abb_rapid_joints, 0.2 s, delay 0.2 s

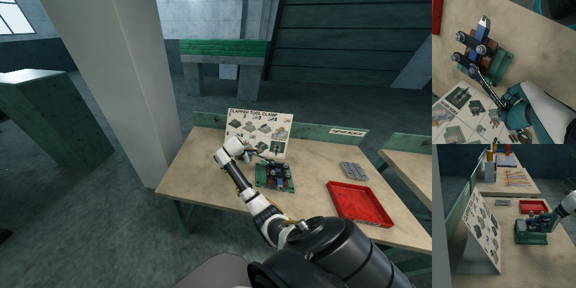R joints 16 21 92 -16 -95 -134, 458 -519 1017, 47 -84 -27, -32 12 -94, 0, tips 21 44 121, 23 61 124, 4 54 121, -10 40 66, -21 39 59. Torso joints 456. Base. Camera 64 -50 1568, 65 -41 -65, -53 -85 0
MoveAbsJ [16.5,21.3,92.3,-15.7,-94.8,-133.8], vmax, fine, tool0;
g_MoveTo 0.0;
Set_thumb [20.6,44.3,121.0];
Set_index [22.9,61.3,123.6];
Set_middle [4.4,54.1,120.7];
Set_ring [-10.0,40.3,65.9];
Set_little [-21.4,39.0,59.4];
Set_torso [456.1];
Set_base [0.0,0.0,0.0];

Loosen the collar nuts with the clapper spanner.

MoveAbsJ [11.9,20.8,100.0,-14.3,-94.2,-139.2], vmax, fine, tool0;
Set_thumb [20.5,69.3,106.7];
Set_index [21.4,47.5,118.3];
Set_middle [4.7,45.9,116.2];
Set_little [-21.1,39.0,59.3];
Set_base [0.1,-0.2,0.0];
